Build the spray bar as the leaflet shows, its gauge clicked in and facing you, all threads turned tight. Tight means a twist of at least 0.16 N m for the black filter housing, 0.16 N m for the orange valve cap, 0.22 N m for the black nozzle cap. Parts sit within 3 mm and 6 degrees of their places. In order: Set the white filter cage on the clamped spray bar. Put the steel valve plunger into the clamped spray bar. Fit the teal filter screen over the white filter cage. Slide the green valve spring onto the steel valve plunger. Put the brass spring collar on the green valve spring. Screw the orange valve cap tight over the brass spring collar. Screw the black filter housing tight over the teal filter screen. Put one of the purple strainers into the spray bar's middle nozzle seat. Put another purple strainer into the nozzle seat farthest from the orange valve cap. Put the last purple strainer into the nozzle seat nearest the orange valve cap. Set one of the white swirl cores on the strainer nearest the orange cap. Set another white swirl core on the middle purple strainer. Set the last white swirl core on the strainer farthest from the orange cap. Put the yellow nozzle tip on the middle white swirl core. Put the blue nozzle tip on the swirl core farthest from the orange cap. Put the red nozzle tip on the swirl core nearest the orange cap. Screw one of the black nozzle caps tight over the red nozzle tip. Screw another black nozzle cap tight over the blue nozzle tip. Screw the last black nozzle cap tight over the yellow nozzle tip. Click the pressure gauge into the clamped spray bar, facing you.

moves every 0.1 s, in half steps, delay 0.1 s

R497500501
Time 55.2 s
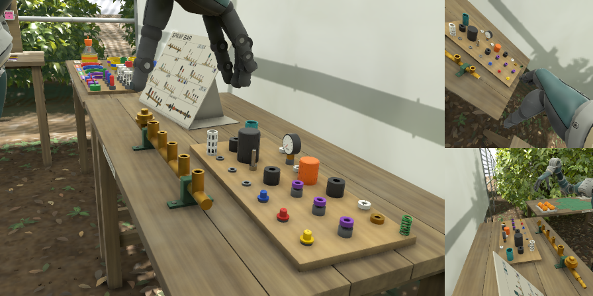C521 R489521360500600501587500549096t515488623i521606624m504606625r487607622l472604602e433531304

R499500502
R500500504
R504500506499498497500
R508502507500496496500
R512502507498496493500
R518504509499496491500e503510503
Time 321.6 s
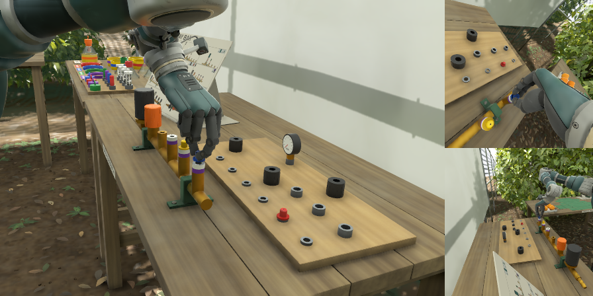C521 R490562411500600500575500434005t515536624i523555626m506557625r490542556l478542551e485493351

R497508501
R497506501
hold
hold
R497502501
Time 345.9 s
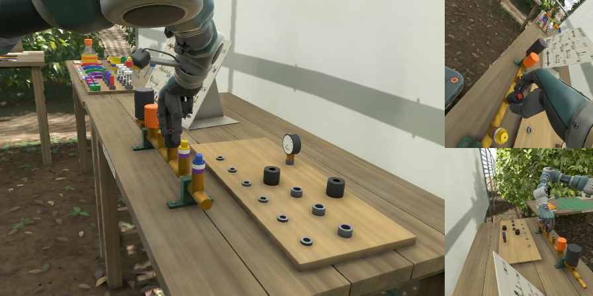C521 R474566448500600500447500585032t515521625i524568626m506569625r490543556l478542551e481496352

R497500501500390500500t500497500r500497504l500499503
R497498501500384500500t500499500i500504500m500504500r500498507l501498505
R498498499500382500500l500499504e514510599
R498498499500382500500r500499503l500500502
R498498499500384500500r500500502l500500502
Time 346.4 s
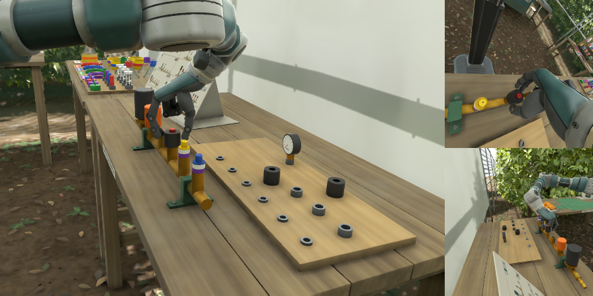C521 R474566448500600501400500502041t515518625i524575626m506575625r490540563l478540557e485501375

R498498499498384499500r500500502
R499498497498382499500r500500502e490486579
R500498500499382497500l501500501e479450580
R500498500499384497500r500500501e476444564
R500498500499384497500l500500501
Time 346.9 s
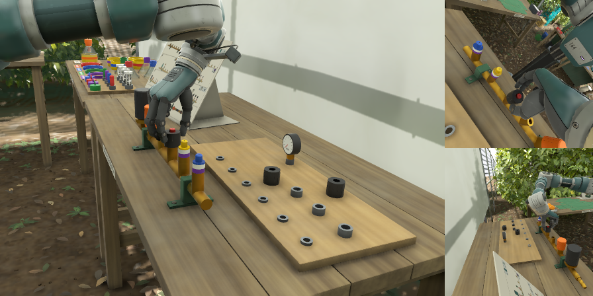C521 R474566448500600501448500415041t515519625i524575626m506575625r490540566l479539559e482495395

R500500500500382500500
R500500500500382500500
R498498499500384500500
R497498501500384500500e497476480
R497500501500384500500
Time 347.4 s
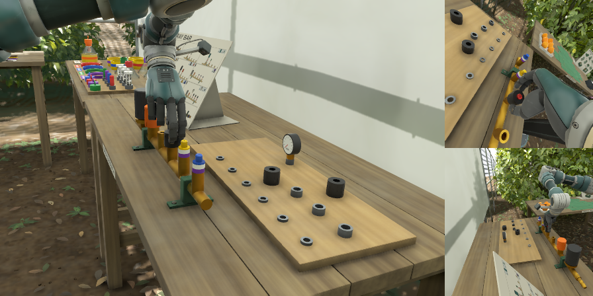C521 R474566447500600501557501418041t515519625i524575626m506575625r490540566l478539559e480490395

R497500501498384499500
R497500501500384500500
R497498503500384500500e502484415
R497500503500384500500
R495500502499384502500
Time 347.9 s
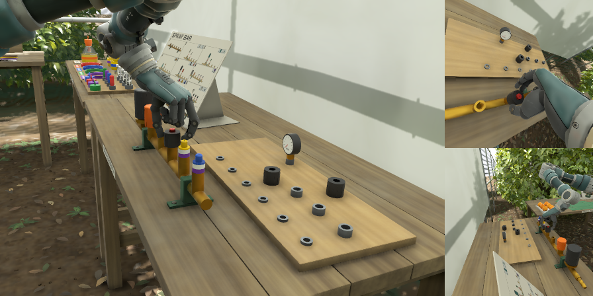C521 R474566448500600500600500508041t515519625i524575626m506575625r490540566l478539559e481485376

R496500500499384502500e492514373
R497500501502388501500
R497500501502398501500
R497500501501408503500e482512429
R499498504502436501500
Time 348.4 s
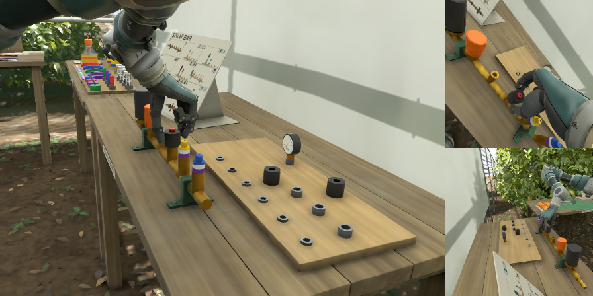C521 R474566447500600499558500581041t515519625i524575626m506575625r490540566l478539559e478489350

R500498504504470501500
R499500502
hold
R498498499500502500500
hold
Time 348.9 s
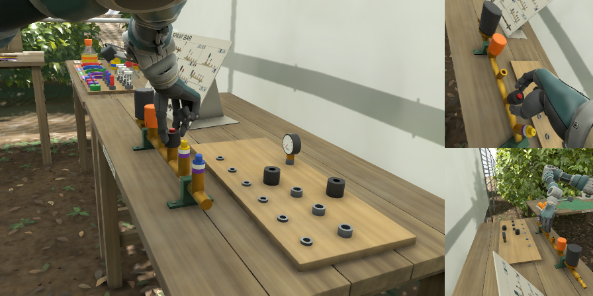C521 R474566448500600500540500592041t515519625i524575626m506575625r490540566l478539559e478489348

Rt500504500i500495500m500496500
R497500501t500506500i500494500m500495500
R497500501500502500500i500494500m500495500
R496500499500504500500t500505500i500494500m500495500
Rt499500500i500494500m500495500
Ri500497500m500495500
